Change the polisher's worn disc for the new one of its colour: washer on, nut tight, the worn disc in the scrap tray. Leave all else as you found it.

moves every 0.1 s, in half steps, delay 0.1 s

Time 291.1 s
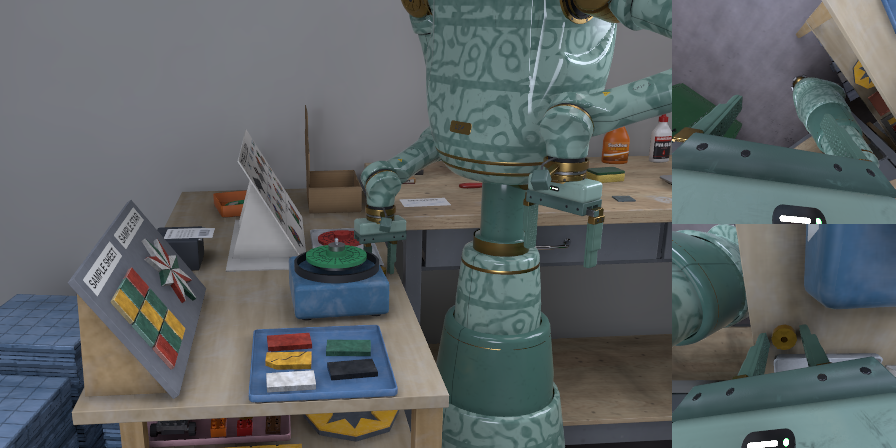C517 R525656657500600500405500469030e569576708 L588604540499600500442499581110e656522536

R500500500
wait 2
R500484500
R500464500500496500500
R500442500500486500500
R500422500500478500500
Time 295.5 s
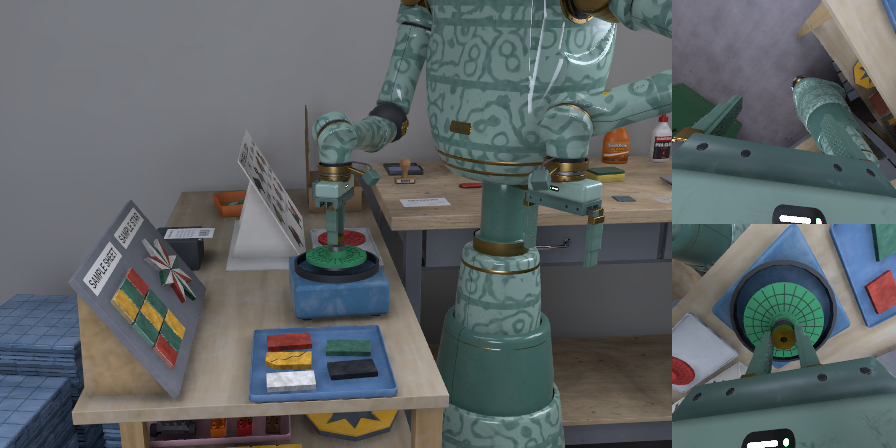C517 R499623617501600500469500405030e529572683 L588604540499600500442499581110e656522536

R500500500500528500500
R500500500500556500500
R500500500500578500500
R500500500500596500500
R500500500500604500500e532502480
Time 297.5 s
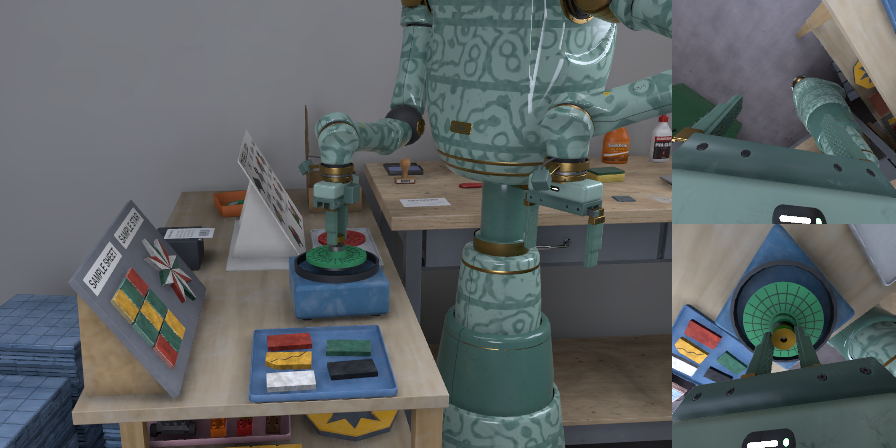C517 R500623617500600501564499577030e537573677 L589604539499600500442499581110e656522536

R495500503499602502500e503502503
R496500505499602502500e502502504
R496500505499604502500e502500504
R496500505499604502500e502500504
R498500506499602502500e502502504
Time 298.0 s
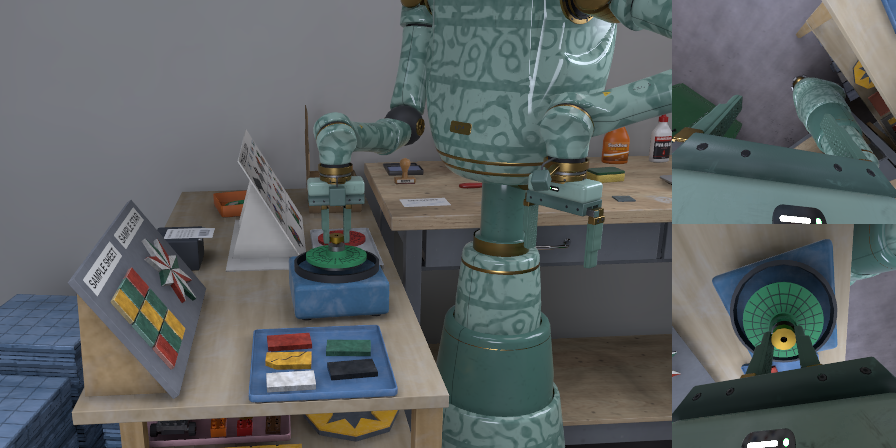C517 R500623617501600501599499490030e537573677 L588604539499600500442499581110e656522536

R499500504499598502500e502502504
R499500504500582503500e503502503
R499502504500560503511e503502503
R499502504500534503500
hold
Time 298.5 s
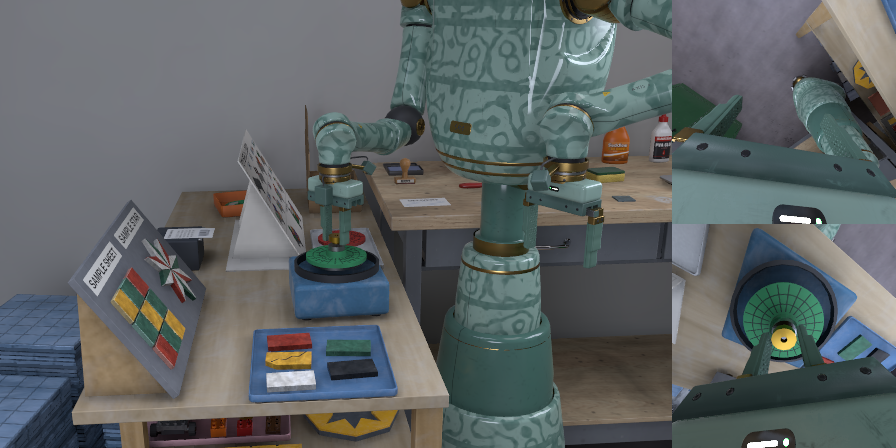C517 R499623617501600501572500431041e538573677 L588604540499600500442499581110e656522536

hold
hold
hold
R500498500500472500500
R500498500500442500500e472498518
R499498502500422500500
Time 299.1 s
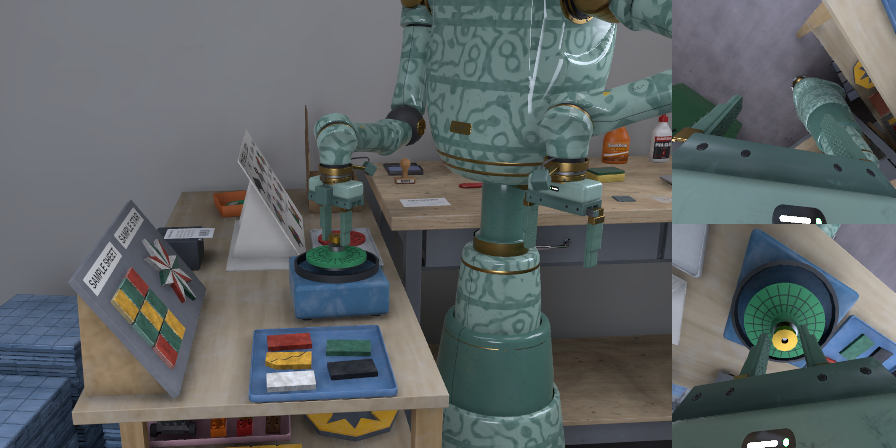C517 R500623617500600501581500442041e535573679 L588604539499600500442499581110e656522536

R499500502500406500500e473498517
R500500500500400500500e489500507
R500498500500400500500e500500500
R500498500502400501500e501500498
R500500500502400501500e497500500
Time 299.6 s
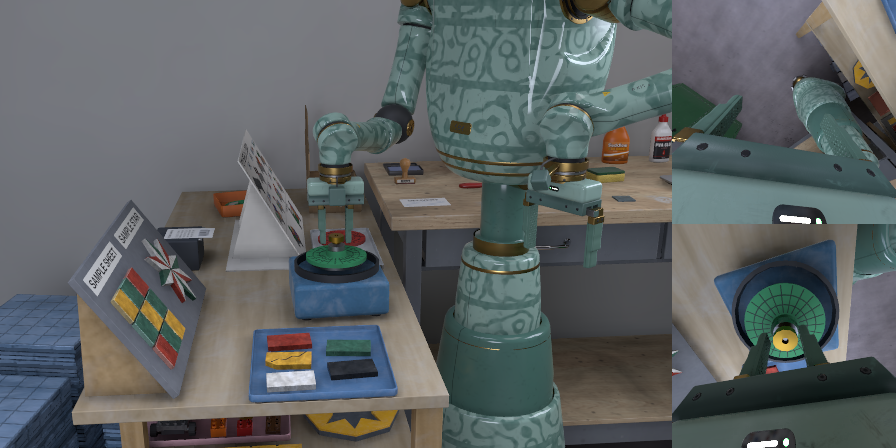C517 R499623617500600500596500529041e532573681 L588604539499600500442499581110e656522536

R500500500500400500500e499500502
R500500500500400500500e502500501
R502498501502400501500e503500500
R502498501502398501500e503502500
R500500500500400500500e503502500
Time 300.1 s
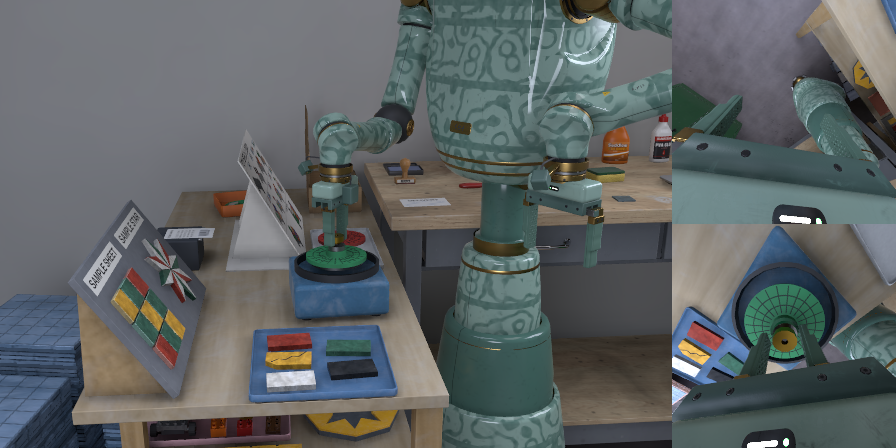C517 R499623617499600500531500595041e532573681 L588604539499600500442499581110e656522536

R500500500500400500500e497500503
R500500500502400501500e496498505
R499498502502398501500e499500502
R500498500500398500500e503502500
R500500500500400500500e503500500
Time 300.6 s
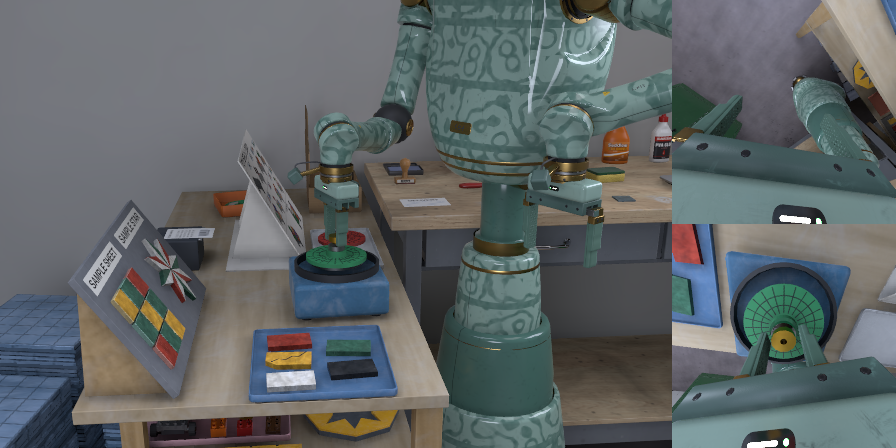C517 R499623617499600500439500579041e532573681 L588604540499600500442499581110e656522536

R500500500500398500500e503500500
R502500501500400500500e503500500
R502500501500400500500e503500500
R500498500500400500500e501500498
R500500500502400501500e501500498
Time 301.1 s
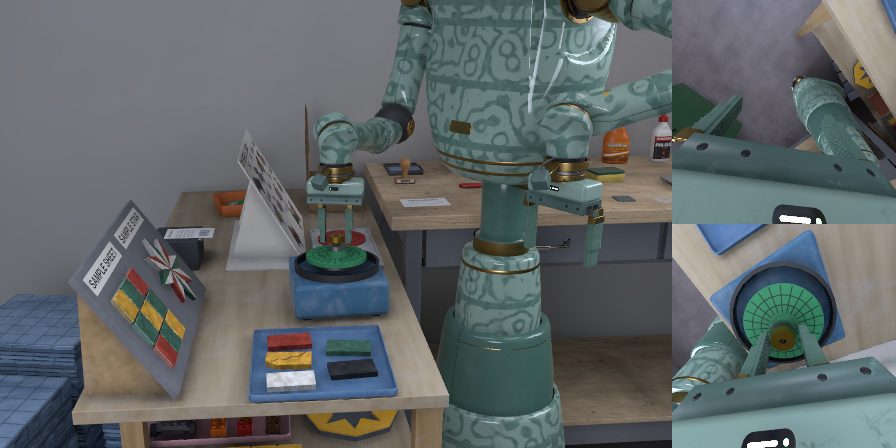C517 R499623617500600499400500494041e532573681 L588604539499600500442499581110e656522536

R500500500502398501500e496500502
R500498500500398500500e495500503
R499498502500398500500e497500500
R499500502500400500500e500498500
R502500501500402500500
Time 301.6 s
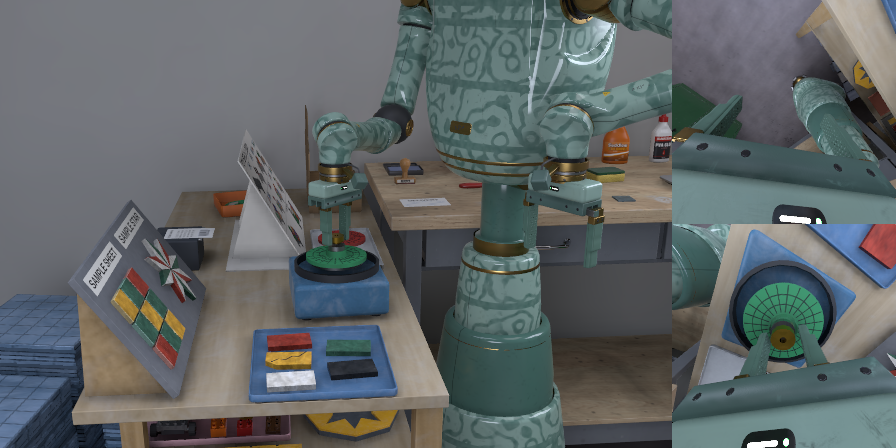C517 R499623617501600500448500414041e531573681 L588604539499600500442500581110e656522536

R500498500502420501500
R500498500502440501500
R500500500500468500500
hold
hold
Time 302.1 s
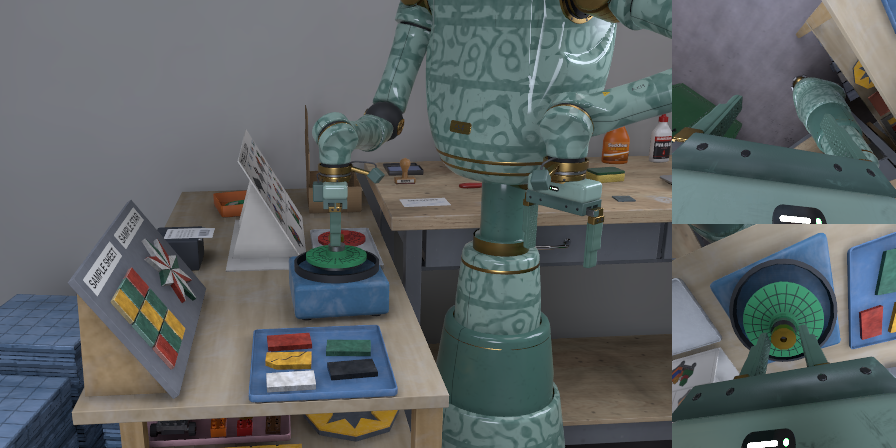C517 R499623617500600500502500400041e526571684 L588604540499600500442499581110e656522536

R502500501500502500460
hold
hold
hold
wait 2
R500498500498526499500
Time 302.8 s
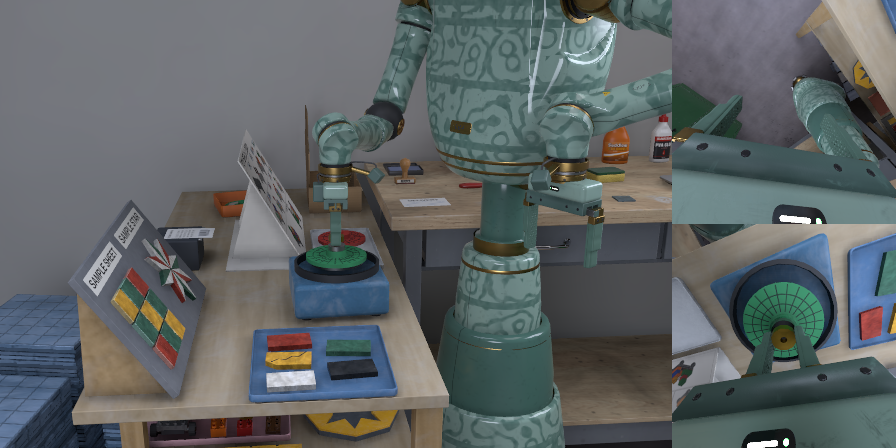C517 R499623617500600500502500400029e526571684 L588604539499600500442499581110e656522536

R500498500498556499500
R500498500498578499500
R500500500498592499500
R500500500498598499500
R500500500497600500500e534504481
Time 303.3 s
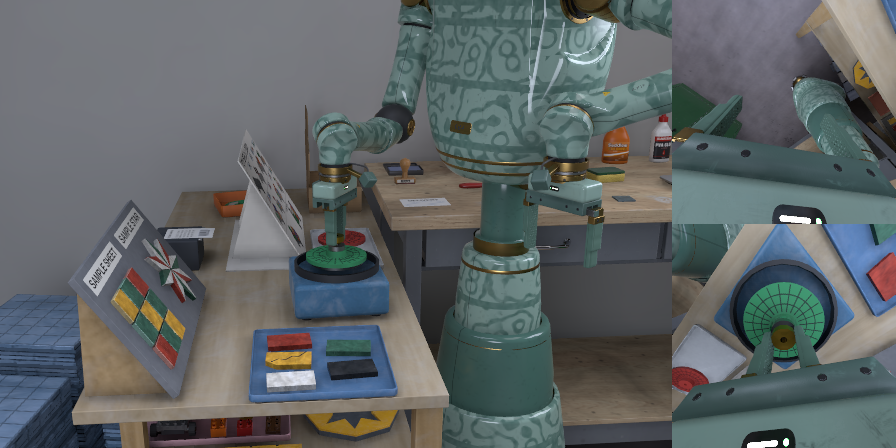C517 R499623617501600500440501420029e536573679 L589604540499600500442500581110e656522536

R500500500497600500500e516502493
R500500500497600500500e506502499
R498500499499600502500e502500501
R498500499499600502500e502500501
R498500499499600502500e502502501
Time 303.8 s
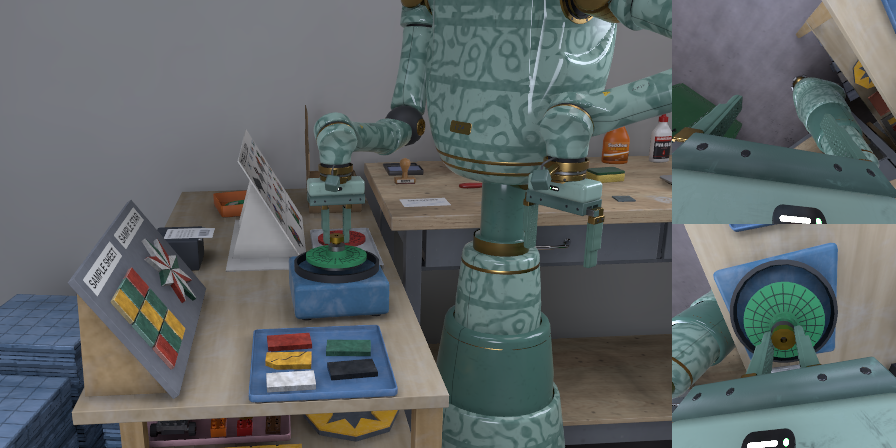C517 R500623617500600500400500503029e538573678 L589604540499600500442500581110e656522536

R497500500499600502500e503502500
R496500499499602502500e503500500
R496500499499600502500e499500502
R496500499499598502500e499500502
R494500501499600502500e500500500
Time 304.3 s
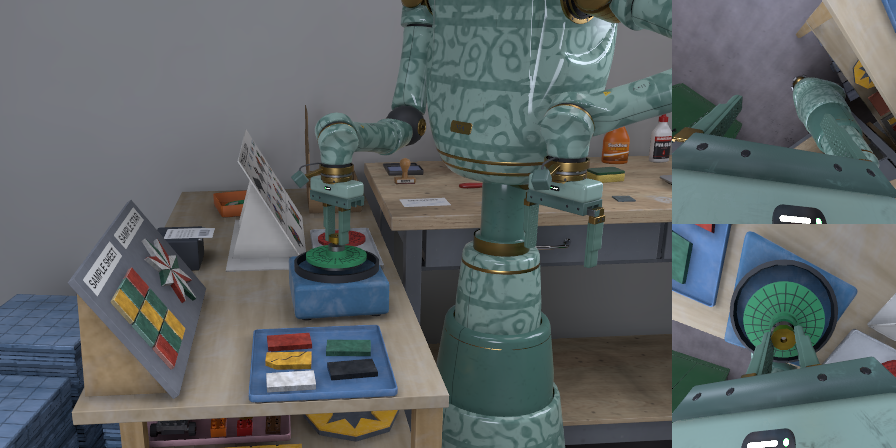C517 R500623617500600500445500584029e538573678 L589604540499600500442499581110e656522536

R494500501499600502500e499500502
R494500501500600500500e497500500
R496500502500600500500e501500498
R496500502499600502500e500500500
R495500503499600502500e499500502
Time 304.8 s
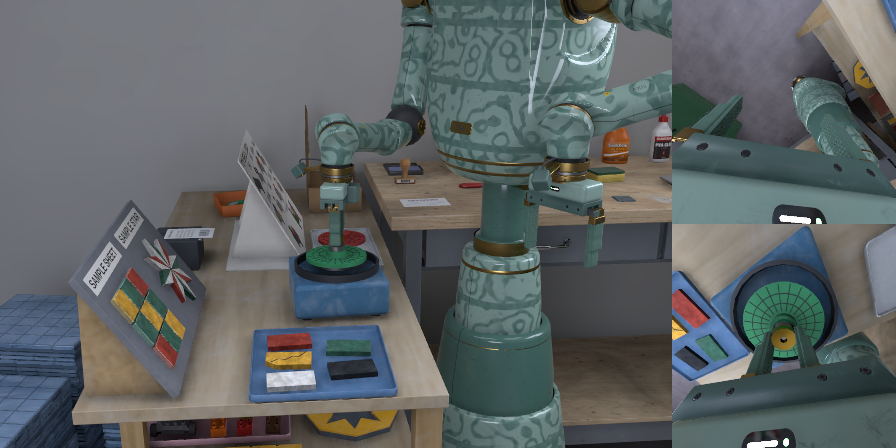C517 R500623617500600501537500593029e538573678 L589604539499600500442499581110e656522536

R495500503499600502500e499500502
R495500503499602502500e499500502
R496500505499600502500e497500503
R496500505499600502500e502500501
R496500505499600502500e502500501
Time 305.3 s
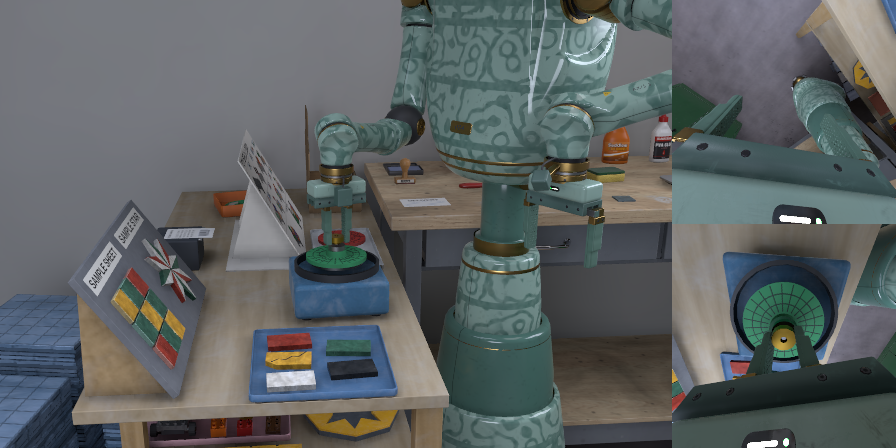C517 R500623617500600501597500523029e538573677 L588604539499600500442499581110e656522536

R497500503499600502500e502502501
R499500504500596500500e500502503
R499500504500580500500e498502506
R499500504500558500512e500500503
R499500504500532500500
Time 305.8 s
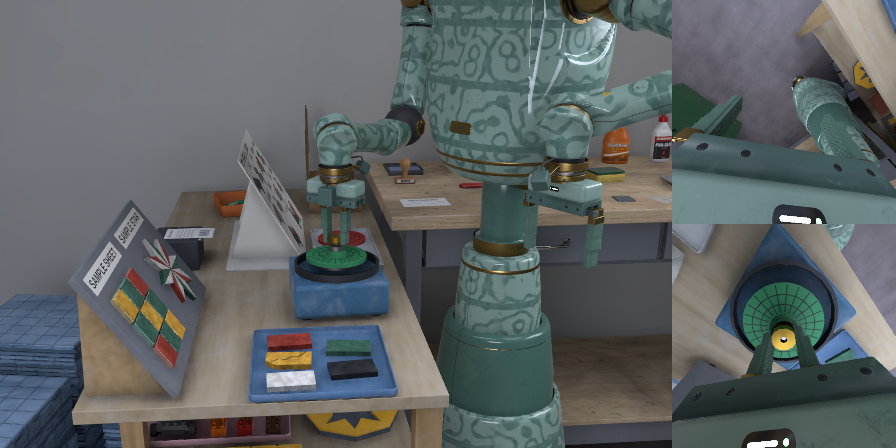C517 R500623617501600501581500442029e537573677 L588604539499600500442499581110e656522536

hold
hold
hold
hold
hold
R500498500500472500500
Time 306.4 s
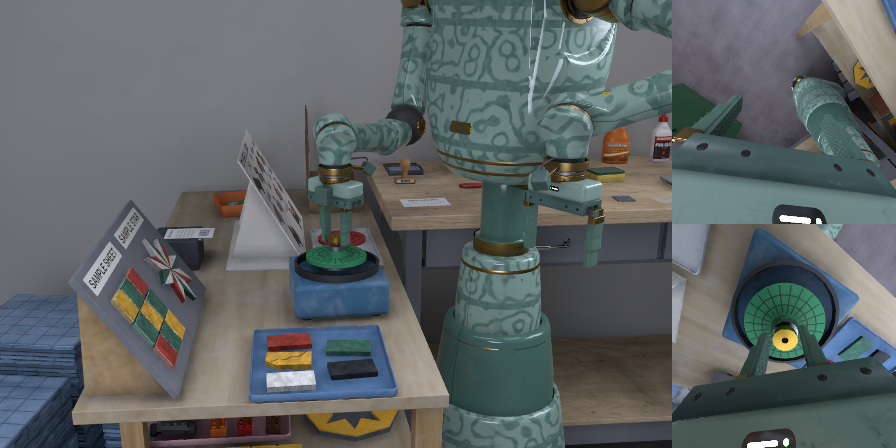C517 R499623617501600501576500435041e538573677 L588604539499600500442499581110e656522536

R500498500500442500500e475500518
R499500502500422500500
R499500502500408500500
R500500500500400500500e491498508
R500498500500398500500e504500498
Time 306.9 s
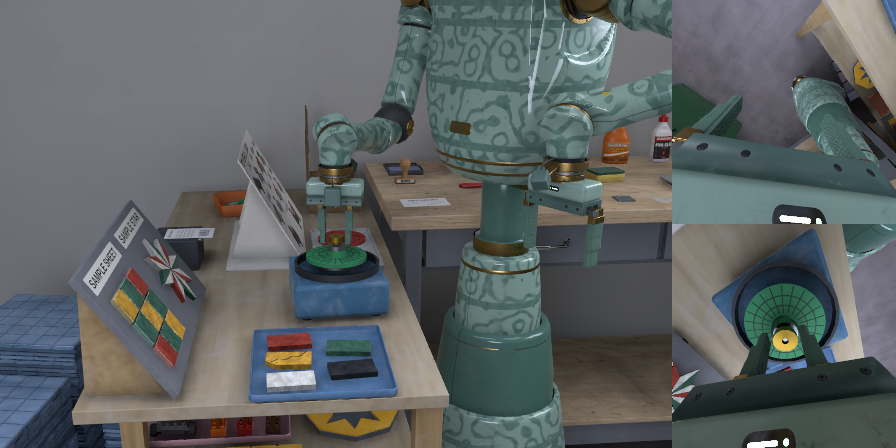C517 R499624617500600501600500506041e532572681 L588604540499600500442500581110e656522536

R500498500500400500500e502500501
R500500500500400500500e499500502
R500500500502400501500e502502501
R500500500500400503500e503502500
R500498500500400500500e504500501
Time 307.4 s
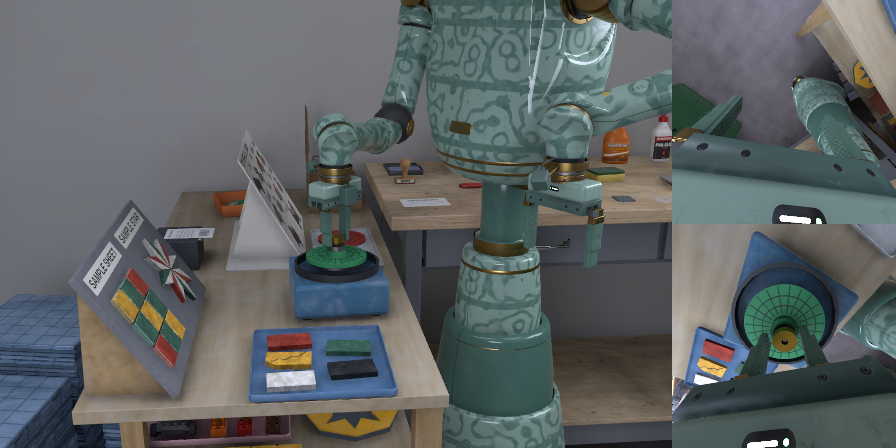C517 R499624617499600501552500585041e532573681 L588604540499600500442499581110e656522536

R500498500500398500500e503500500
R500500500500398500500e497500503
R502500501502400501500e496500505
R500498500502400501500e500500503
R500498500500400500500e503502500
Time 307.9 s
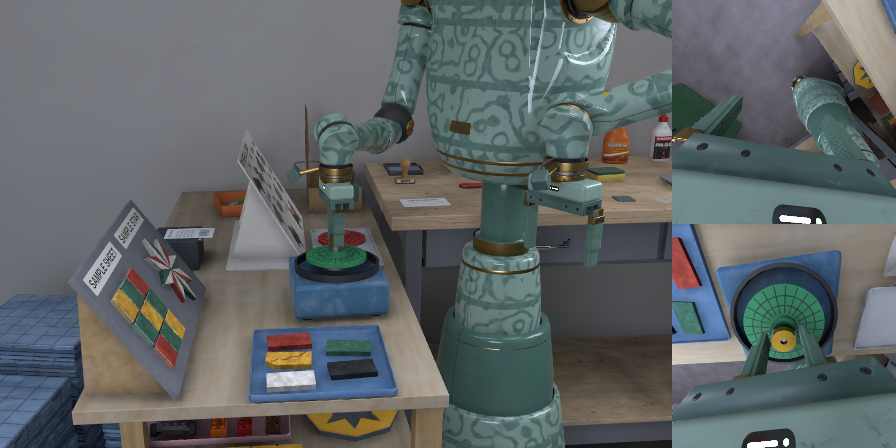C517 R499623617499600500458499591041e532573681 L588604540499600500442500581110e656522536

R500500500500400500500e503502500
R500500500500400500500e503500500
R500500500500400500500e503500500
R502500501500400500500e503500500
R502500501500398500500e503500500
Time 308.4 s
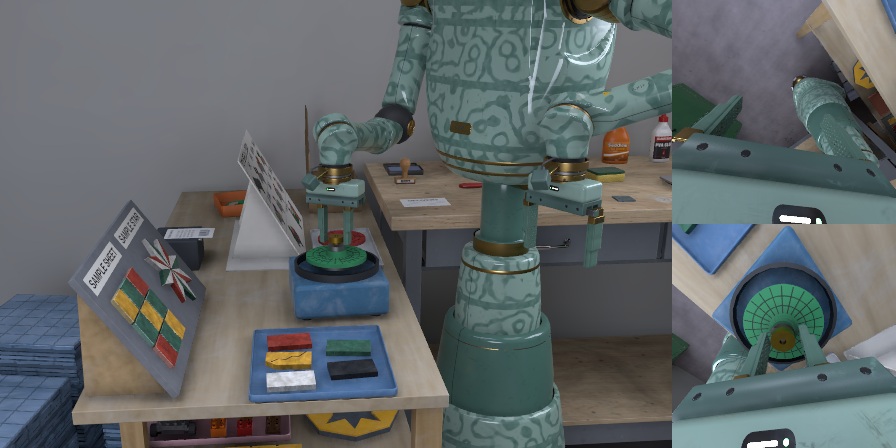C517 R499624617500600500401500517041e532573681 L588604539499600500442499581110e656522536

R500498500500400500500e497500503
R500498500502398501500e495500503
R499500502502400501500e497500500
R499500502500400500500e500500500
R502498501500398500500e500498500
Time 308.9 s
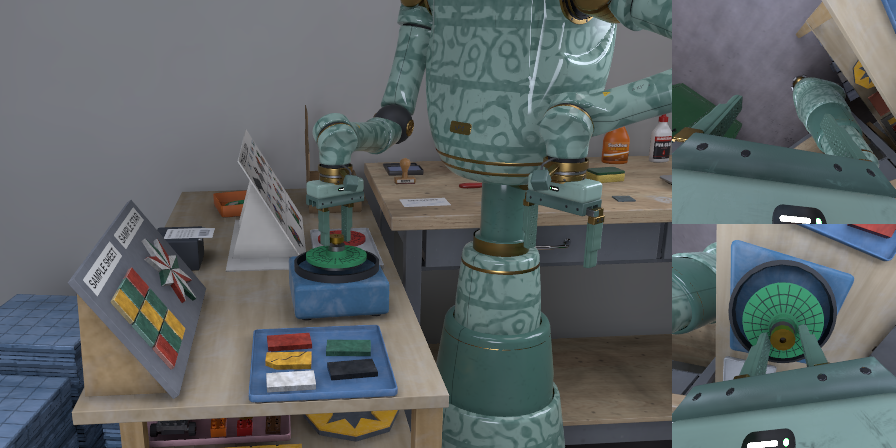C517 R499624617500600500430500429041e532573681 L588604539499600500442499581110e656522536

R500498500500398500500
R500500500500404500500
R500500500500422500500
R500498500500442500500
R500498500500468500500
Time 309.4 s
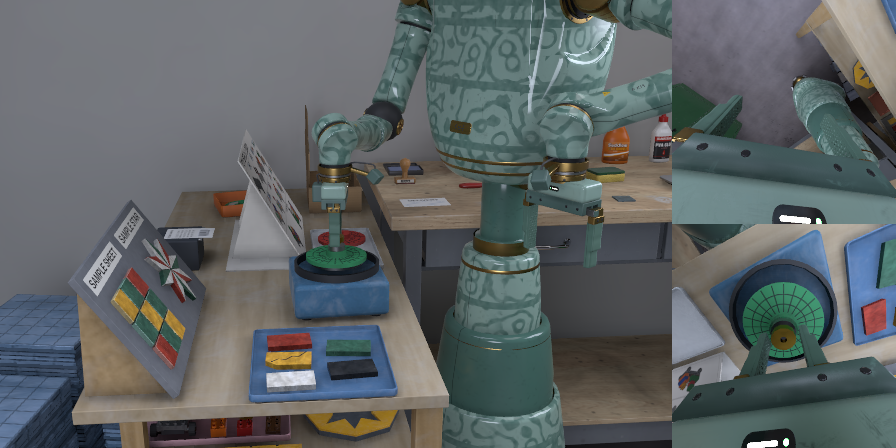C517 R499623617501600500504500400041e525571684 L588604540499600500442499581110e656522536

R502500501
hold
R500500500500502500460
hold
hold
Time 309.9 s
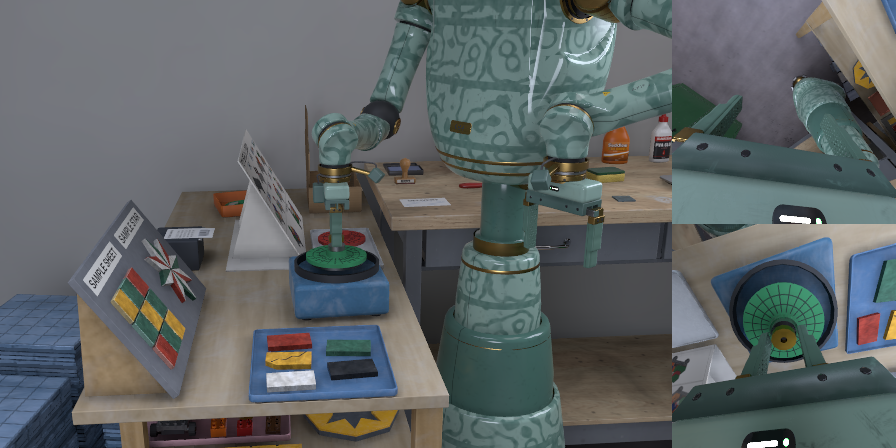C517 R499624617501600500508500400029e524571685 L588604540499600500442499581110e656522536

hold
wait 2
R500498500500526500500
R500498500500556500500
R500498500500580500500
R500500500498594499500
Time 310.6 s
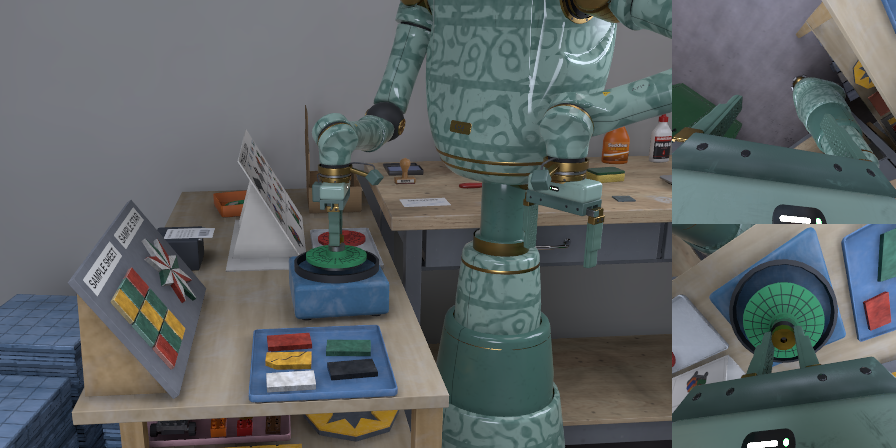C517 R499624617500600500470500405029e529572683 L588604539499600500442500581110e656522536

R500500500498598499500
R500500500498600499500
R500500500498602499500e532502483
R500500500498602499500e512502495
R498500499497602500500e502502501
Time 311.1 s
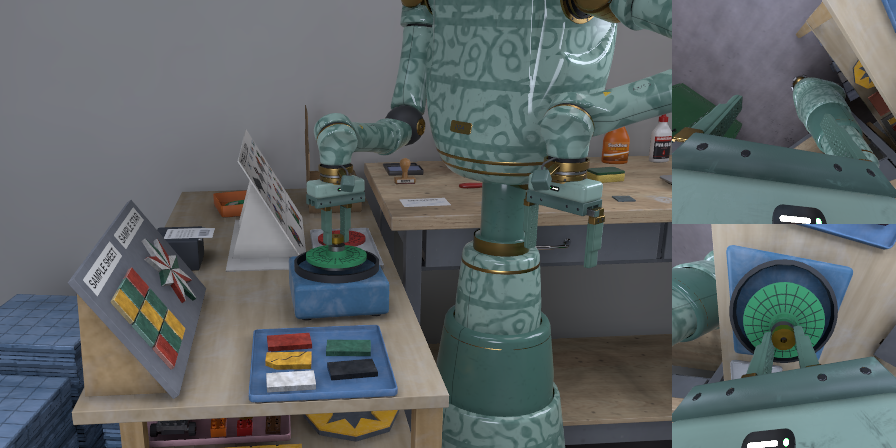C517 R500623617500600500405500469029e538573678 L589604540499600500442499581110e656522536

R498500499497600500500e499500504
R498500499497600500500e502500501
R497500500497602500500e504502501
R497500500497600500500e503502503
R497500500497600500500e500502503
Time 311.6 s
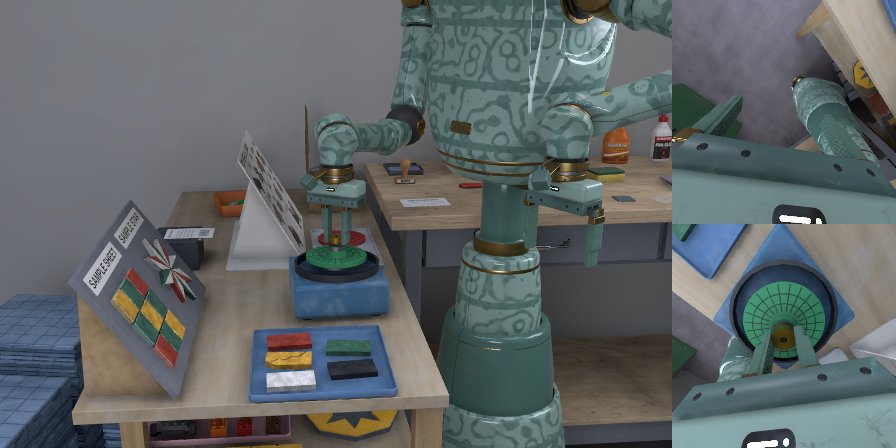C517 R500624617500600501420500561029e538573678 L589604539499600500442499581110e656522536

R496500499496600502500e504500501
R496500499497602503500e504500501
R494500501497600503500e500502503
R496500502497600503500e502502504
R496500502497600503500e503502503
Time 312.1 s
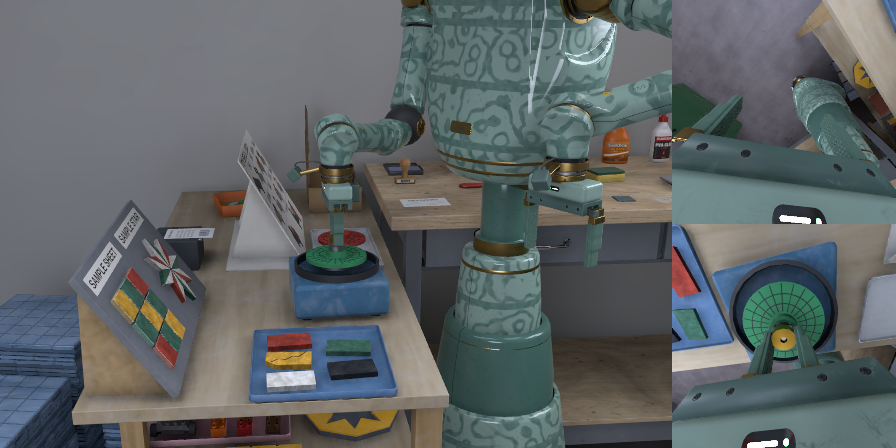C517 R500624617500600501504499600029e537573678 L589604539499600500442499581110e656522536

R496500502497600503500e502502501
R496500502497600503500e500502503
R495500503499600502500e503500503
R495500503499602502500e503500503
R496500505500602503500e503502503
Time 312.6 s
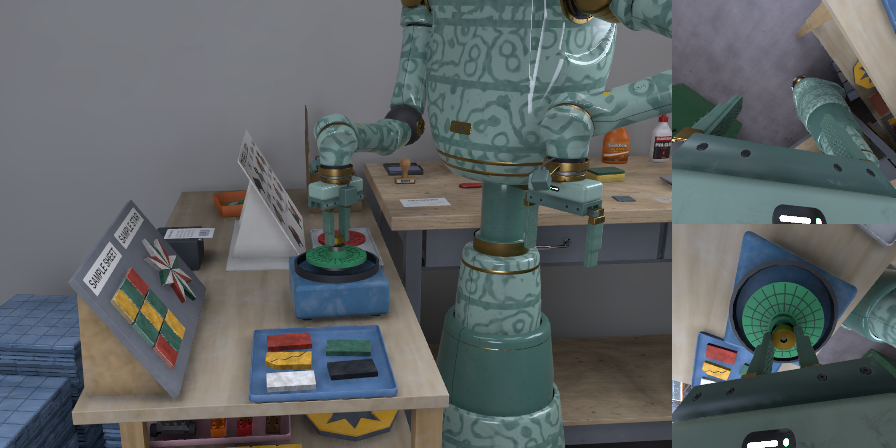C517 R500624617501600501585499553029e537573677 L589604539499600500442499581110e656522536

R496500505500600503500e503502503
R496500505500600503500e500500503
R497500503500600503500e499500504
R499500504500596503500e500502503
R499500504500578503500e503502503
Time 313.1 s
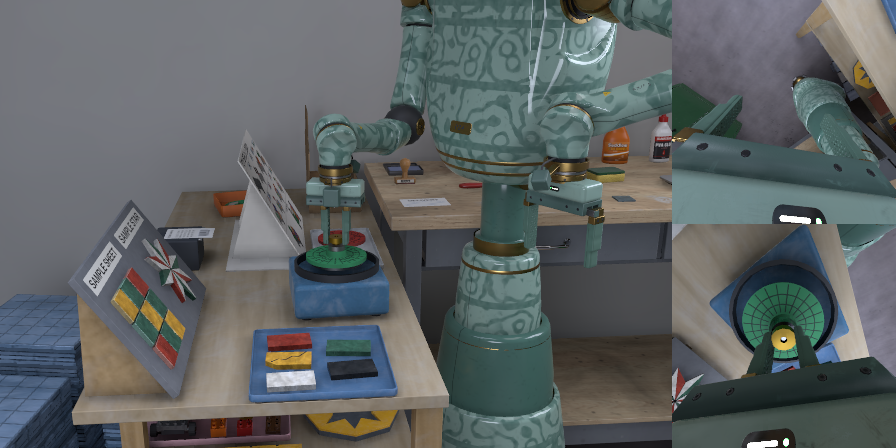C517 R500624617501600500592499462029e537573677 L588604539499600500442499581110e656522536

R499500504502558501512e499500504
R499500504502532501500
hold
hold
R500500500500500500500
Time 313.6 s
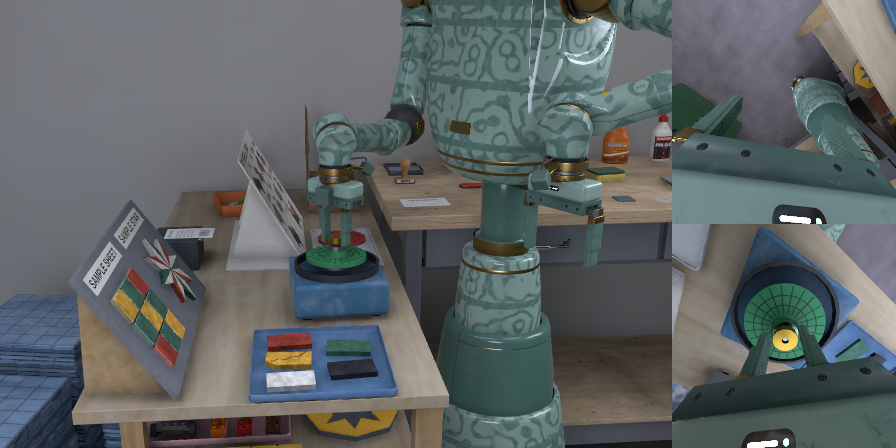C517 R499624617501600501579500438041e537573677 L588604540499600500442500581110e656522536

hold
hold
R500498500499472502500
R500498500499442502500e473500520
R500500500500420500500
R499500502502408501500e478498511
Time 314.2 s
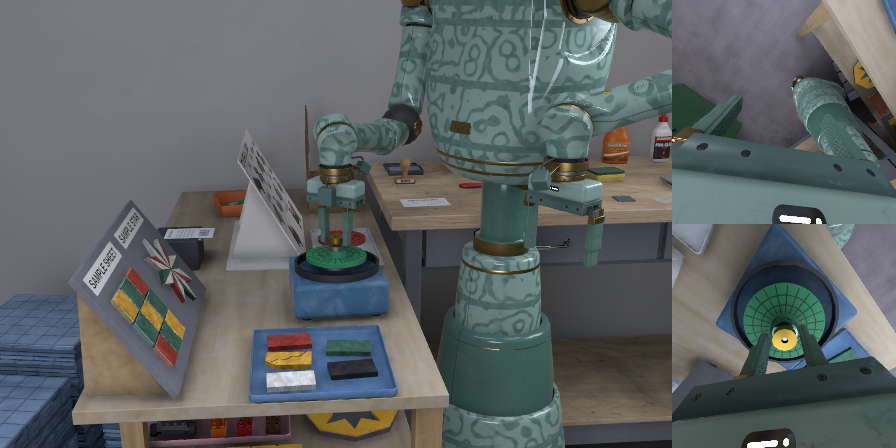C517 R499624617500600500593500463041e533573680 L588604539499600500442499581110e656522536

R499500502502400501500e496500502
R500498500500400500500e499500502
R503498500500400500500e497500503
R500500500502398501500e500500500
R499500502502398501500e501500498
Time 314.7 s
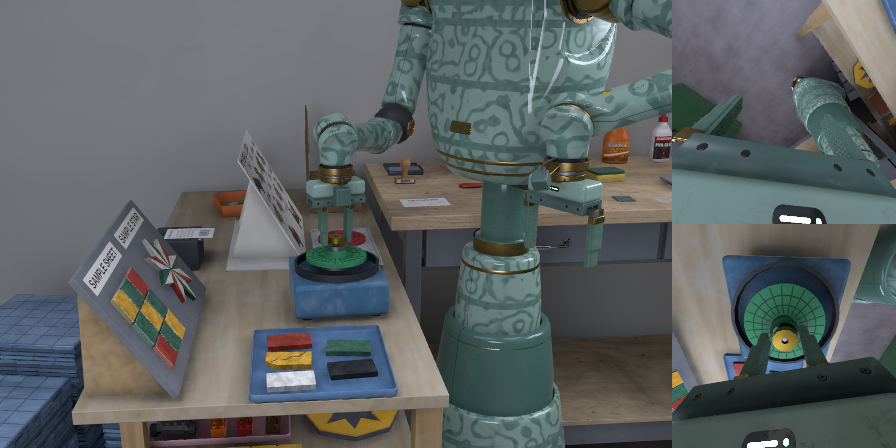C517 R499624617500600500583500555041e532573681 L588604539499600500442499581110e656522536

R500498500500400500500e503500500
R500500500500400500500e503502500
R500500500502400501500e499500502
R502500501502400501500e499500502
R500498500500398500500e502500501
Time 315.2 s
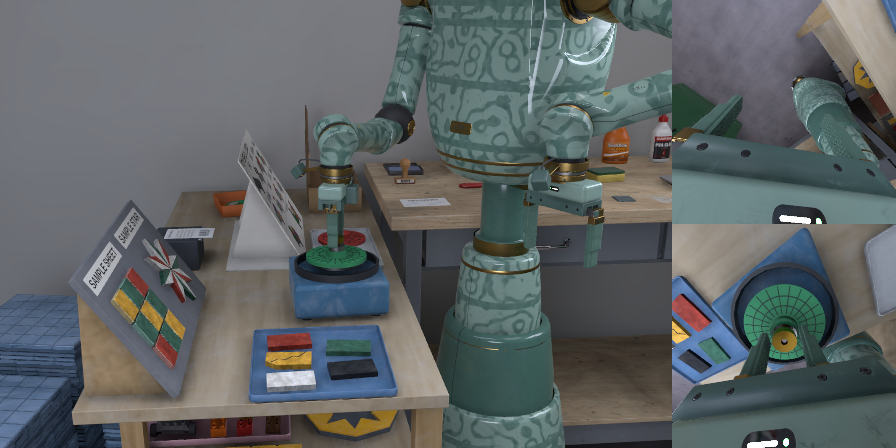C517 R499624617499600500502500600041e532573681 L588604539499600500442499581110e656522536

R500498500500400500500e503502500
R500500500500400500500e503500500
R502500501500400500500e503500500
R502500501502398501500e503500500
R500500500502400501500e503502500
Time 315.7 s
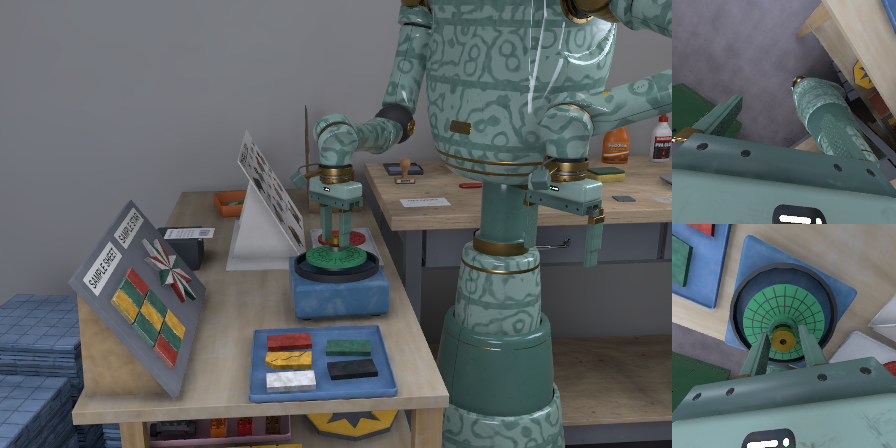C517 R499624617500600499418500558041e532573681 L588604539499600500442499581110e656522536

R500498500500400500500e501500498
R500498500500398500500e495500503
R500500500500398500500e495500503
R500500503500400500500e499500502
R500498503502400501500e501498498
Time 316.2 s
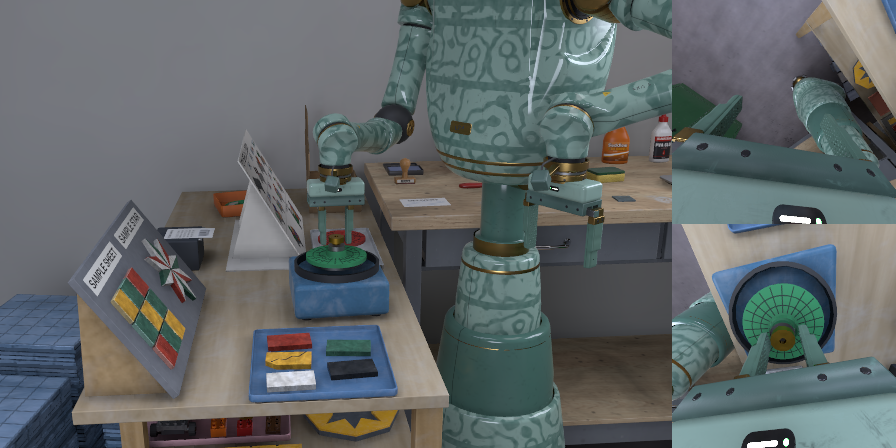C517 R499624617500600499406500465041e532573682 L588604540499600500442499581110e656522536

R500500500502400501500e501500498
R501500498500398500500e496500499
R500498500500398500500
R499498502500402500500
R500500500500420500500
